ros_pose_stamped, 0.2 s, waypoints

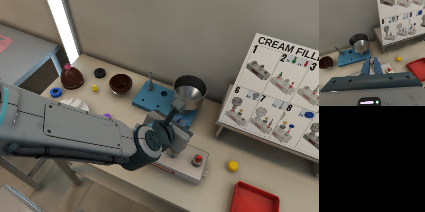R 539 -158 258, 80 -9 -59, -12 -99 -1, 11. Camera 219 -242 765, 53 26 -81, 51 -86 6
pose: {position: {x: 0.5392, y: -0.1580, z: 0.2585}, orientation: {x: 0.890, y: -0.056, z: 0.451, w: 0.022}}
gripper: {position: 0.0110}

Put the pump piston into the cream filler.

pose: {position: {x: 0.5392, y: -0.1610, z: 0.2293}, orientation: {x: 0.892, y: -0.057, z: 0.449, w: 0.023}}
gripper: {position: 0.0000}
